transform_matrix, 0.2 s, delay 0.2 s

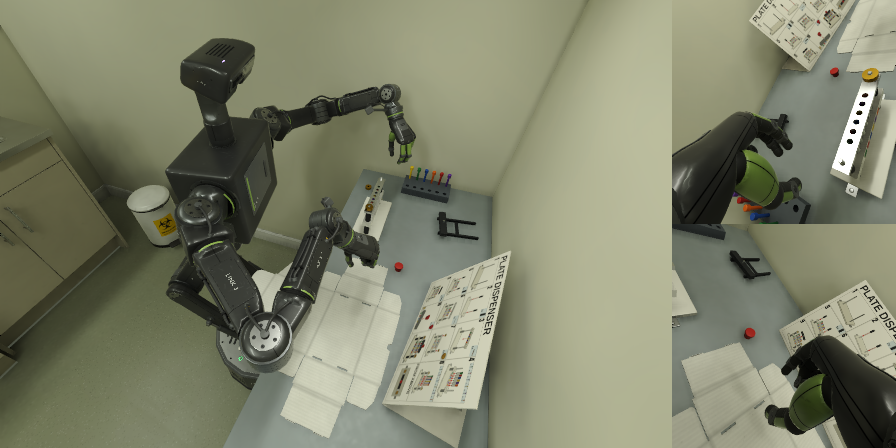R 414 -105 172, 0 0 -100, 94 33 0, 28, tips 15 17 124, 15 76 125, 6 43 74, -10 40 66, -21 39 59. L 494 365 228, -1 0 -100, -65 76 1, 37, tips 15 -21 124, 24 -73 125, 6 -72 125, -10 -40 66, -21 -39 59. Base. Camera 421 -660 897, -10 69 -72, 99 16 1
right matrix: -0.335 0.942 -0.002 0.414 0.942 0.335 0.000 -0.105 0.001 -0.002 -1.000 0.172; gripper: 0.028; thumb: 0.015 0.017 0.124; index: 0.015 0.076 0.125; middle: 0.006 0.043 0.074; ring: -0.010 0.040 0.066; little: -0.021 0.039 0.059
left matrix: -0.756 -0.655 -0.008 0.494 -0.655 0.756 0.004 0.365 0.004 0.008 -1.000 0.228; gripper: 0.037; thumb: 0.015 -0.021 0.124; index: 0.024 -0.073 0.125; middle: 0.006 -0.072 0.125; ring: -0.010 -0.040 0.066; little: -0.021 -0.039 0.059
base: 0.000 0.000 0.000

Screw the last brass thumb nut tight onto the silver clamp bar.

right matrix: -0.335 0.942 -0.003 0.414 0.942 0.335 0.000 -0.104 0.001 -0.003 -1.000 0.172; gripper: 0.027; thumb: 0.015 0.016 0.124; index: 0.015 0.077 0.125
left matrix: -0.579 -0.816 0.001 0.459 -0.816 0.579 0.003 0.393 -0.003 0.001 -1.000 0.162; gripper: 0.036; little: -0.021 -0.039 0.060
